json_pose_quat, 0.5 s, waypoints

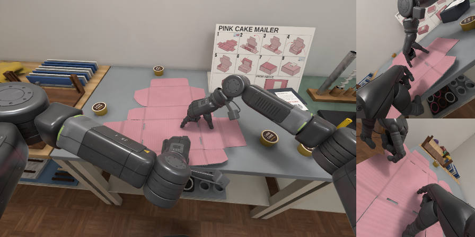R 552 -102 772, 2 1 -100, 10 100 1, 74, tips 14 -14 122, 16 105 124, 7 43 75, -10 40 66, -22 39 60. L 395 -34 803, 16 -4 -99, -97 18 -16, 25, tips 16 -19 106, 16 -75 108, 6 -44 74, -9 -40 66, -21 -39 59. Base. Head -3 39. Camera 155 -5 1265, 67 -4 -74, -5 -100 1
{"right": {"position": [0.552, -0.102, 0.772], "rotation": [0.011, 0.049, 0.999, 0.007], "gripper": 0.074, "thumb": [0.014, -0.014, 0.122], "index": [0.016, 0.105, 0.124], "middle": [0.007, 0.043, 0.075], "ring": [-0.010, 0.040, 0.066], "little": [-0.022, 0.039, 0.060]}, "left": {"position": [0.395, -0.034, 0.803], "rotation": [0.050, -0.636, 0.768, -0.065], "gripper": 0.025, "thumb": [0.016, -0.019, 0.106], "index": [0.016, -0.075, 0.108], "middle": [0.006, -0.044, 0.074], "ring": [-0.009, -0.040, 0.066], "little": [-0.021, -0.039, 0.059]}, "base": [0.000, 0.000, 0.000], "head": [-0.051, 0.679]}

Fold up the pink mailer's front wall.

{"right": {"position": [0.546, -0.102, 0.750], "rotation": [0.001, 0.046, 0.999, -0.001], "gripper": 0.058, "thumb": [0.023, 0.005, 0.127], "index": [0.019, 0.091, 0.127], "little": [-0.021, 0.039, 0.060]}, "left": {"position": [0.392, 0.025, 0.792], "rotation": [0.050, -0.636, 0.768, -0.063], "gripper": 0.026, "little": [-0.021, -0.039, 0.060]}}
